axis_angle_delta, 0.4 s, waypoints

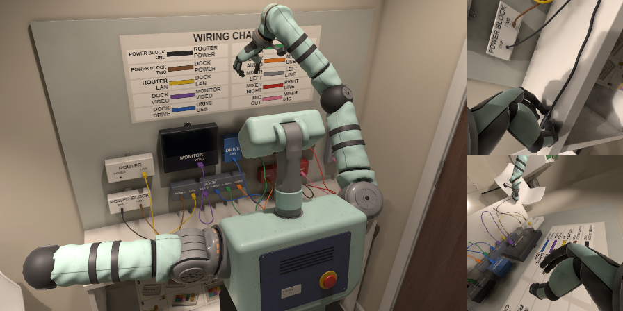R 524 -81 621, 45 -30 -84, 28 94 -19, 31, tips 13 17 105, 17 61 105, 4 61 105. L 418 480 -1, 4 34 -94, -100 9 0, 7, tips 15 -25 90, 15 -54 91, 5 -36 62. Base. Camera -511 346 921, 82 -30 -48, -34 -94 1

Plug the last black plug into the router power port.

right position: 0.1 0.0 0.0; thumb: 0.0 -0.1 -0.1; index: 0.0 0.0 0.0
left position: 0.0 0.0 -0.3; rotation: -0.34 0.94 -0.06 0.2; gripper: 0.3; thumb: 0.0 -0.4 0.1; index: 0.0 0.4 0.1; middle: 0.0 0.0 0.0
